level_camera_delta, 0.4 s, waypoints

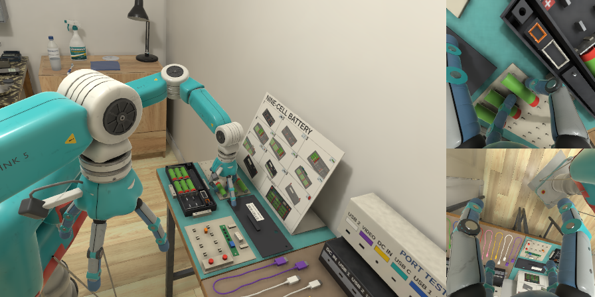R -120 370 314, 0 100 0, 6 0 100, 126, tips 0 -73 123, 72 0 123, 0 72 123, -72 0 123. L 71 678 827, 0 100 0, -92 0 -39, 23, tips 0 18 123, 96 0 108, 0 -18 123, -96 0 109. Base. Camera 699, 6 53 85, 99 -11 0

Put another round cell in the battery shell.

R500500500 L500501500500500500491t500495500i500500500m500505500r500500500 B500500500
